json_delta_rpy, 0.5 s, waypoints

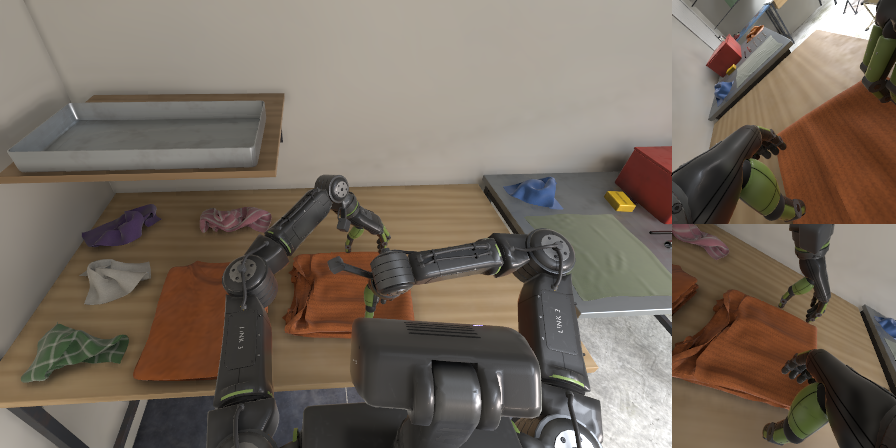R 369 -2 104, -14 14 -98, 95 -27 -18, 74, tips 14 2 125, 21 92 125, 4 92 125, -13 92 122, -27 92 108. L 583 -20 89, 4 6 -100, -4 100 6, 74, tips 15 -2 124, 21 -91 125, 4 -92 125, -12 -92 121, -27 -93 108. Base. Camera -118 117 777, 76 -6 -65, -7 -100 1

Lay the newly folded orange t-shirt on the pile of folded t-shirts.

{"right": {"position": {"x": 2.6, "y": -64.2, "z": -10.0}, "rotation": {"roll": 2.4, "pitch": 5.0, "yaw": -34.3}, "grip": 0.78, "thumb": {"thumb_x": 0.0, "thumb_y": -0.1, "thumb_z": 0.0}, "index": {"index_x": 0.0, "index_y": 0.2, "index_z": 0.0}, "middle": {"middle_x": 0.0, "middle_y": 0.2, "middle_z": 0.0}, "ring": {"ring_x": 0.1, "ring_y": -0.6, "ring_z": 0.0}, "little": {"little_x": -0.2, "little_y": 1.5, "little_z": -0.2}}, "left": {"position": {"x": 2.8, "y": -61.6, "z": -5.2}, "rotation": {"roll": 6.1, "pitch": -2.1, "yaw": -0.5}, "grip": 0.78, "thumb": {"thumb_x": 0.0, "thumb_y": 0.1, "thumb_z": 0.0}, "index": {"index_x": -0.1, "index_y": 0.6, "index_z": 0.0}, "middle": {"middle_x": 0.0, "middle_y": -0.2, "middle_z": 0.0}, "ring": {"ring_x": 0.0, "ring_y": -0.2, "ring_z": 0.0}, "little": {"little_x": 0.0, "little_y": -0.1, "little_z": 0.1}}, "base": {"forward": 0.0, "left": -0.2, "turn_left": 0.0}}
